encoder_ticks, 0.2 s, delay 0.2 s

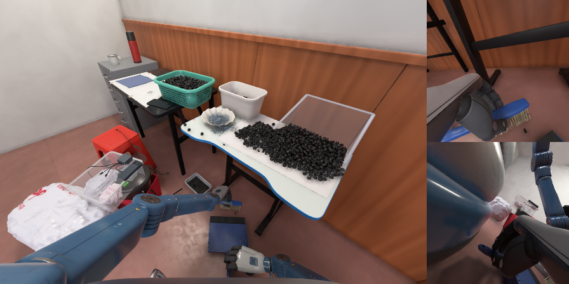R joints 4 34 -57 68 -35 40 41, 379 -100 58, 14 51 -85, 15 84 53, 11, tips 21 56 173, 30 84 177, 6 92 179, -18 83 171, -40 87 155. L joints 47 2 -108 38 -10 -13 124, 751 -111 90, 1 -37 -93, -98 16 -7, 30, tips 21 -37 177, 30 -88 178, 5 -88 178, -18 -87 173, -39 -86 155. Torso joints 37. Head 0 40. Camera 140 -2 1160, 76 0 -65, 0 -100 0
2089,2436,1400,2821,1644,2507,2511,11,21,56,173,30,84,177,6,92,179,-18,83,171,-40,87,155,2584,2066,820,2475,1940,1906,3460,30,21,-37,177,30,-88,178,5,-88,178,-18,-87,173,-39,-86,155,37,2048,2504

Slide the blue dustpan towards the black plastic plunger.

2088,2437,1401,2823,1644,2505,2511,36,21,38,176,30,100,178,6,100,178,-18,98,172,-39,100,155,2584,2064,820,2471,1940,1907,3460,15,19,-70,166,29,-69,171,6,-80,175,-17,-83,171,-39,-83,155,37,2048,2505
